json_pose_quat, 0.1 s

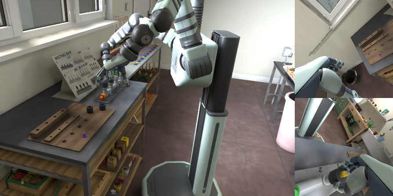R 477 -324 111, 0 -1 -100, -26 97 -1, 27, tips 9 19 104, 20 59 105, 5 58 104, -9 34 52. L 408 351 344, 0 0 -100, -100 0 0, 81, tips 13 10 103, 18 -89 104, 3 -89 105, -11 -90 102. Base. Camera 349 1122 662, -7 -90 -43, -100 6 5
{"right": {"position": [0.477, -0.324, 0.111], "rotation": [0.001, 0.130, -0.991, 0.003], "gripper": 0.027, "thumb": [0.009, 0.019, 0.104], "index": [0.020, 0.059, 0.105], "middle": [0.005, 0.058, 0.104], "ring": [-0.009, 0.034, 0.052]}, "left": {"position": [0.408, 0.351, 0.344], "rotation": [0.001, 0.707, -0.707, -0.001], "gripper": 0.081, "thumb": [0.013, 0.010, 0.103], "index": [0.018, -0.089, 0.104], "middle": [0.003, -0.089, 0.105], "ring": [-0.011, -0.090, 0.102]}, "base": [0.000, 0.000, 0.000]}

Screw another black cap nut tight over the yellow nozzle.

{"right": {"position": [0.475, -0.322, 0.112], "rotation": [0.002, -0.112, -0.994, 0.000], "gripper": 0.012, "thumb": [0.015, 0.041, 0.097], "index": [0.019, 0.050, 0.103], "middle": [0.004, 0.050, 0.102], "ring": [-0.009, 0.034, 0.050]}, "left": {"position": [0.407, 0.352, 0.344], "rotation": [0.000, 0.707, -0.707, -0.001]}}
